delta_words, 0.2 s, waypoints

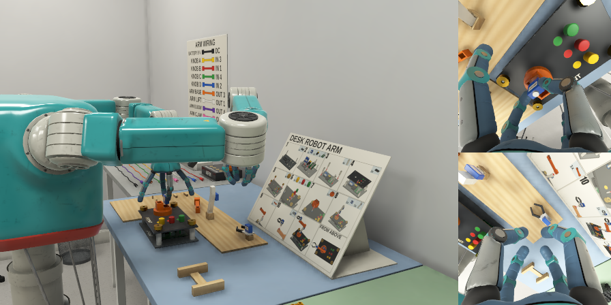R 30 289 1127, -2 100 4, 43 5 -90, 29, tips 0 -21 123, 21 0 123, 0 21 123, -21 0 123. L -183 356 1202, 0 100 1, 40 1 -92, 17, tips 0 16 122, 76 0 121, 0 -15 122, -76 0 122. Base. Camera 450, 0 19 98, 100 1 0

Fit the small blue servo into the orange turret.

R right 0 open 1t500500500i500500500m500500500r500500500 L right 0 tipaway 0 close 15t500486492i500500500m500520489r500500500 B500500500
